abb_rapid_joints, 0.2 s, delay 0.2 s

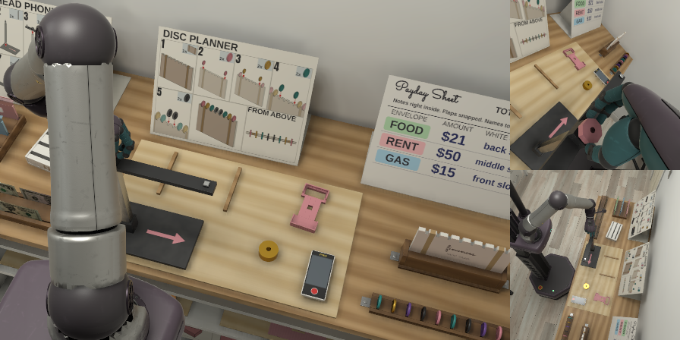R joints -18 44 28 100 126 -74 -29, 452 176 331, -1 0 -100, 23 -97 0, 31, tips 7 23 124, 25 68 125, 5 69 126, -10 41 58, -21 41 52. Torso joints 907. Base. Camera -233 -294 1359, 57 13 -81, 27 -96 3
MoveAbsJ [-17.6,44.0,28.2,100.1,126.1,-73.8,-29.5], vmax, fine, tool0;
g_MoveTo 30.6;
Set_thumb [6.7,23.0,123.7];
Set_index [24.9,68.2,125.1];
Set_middle [5.2,69.1,125.5];
Set_ring [-9.5,41.2,58.0];
Set_little [-21.3,40.5,52.0];
Set_torso [906.9];
Set_base [0.0,0.0,0.0];

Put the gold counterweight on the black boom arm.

MoveAbsJ [-17.0,41.9,29.0,100.2,127.2,-75.1,-30.9], vmax, fine, tool0;
g_MoveTo 46.0;
Set_thumb [14.9,16.5,123.9];
Set_index [23.9,77.2,125.1];
Set_middle [6.2,77.1,125.5];
Set_ring [-9.5,39.9,64.6];
Set_little [-21.3,39.5,57.0];
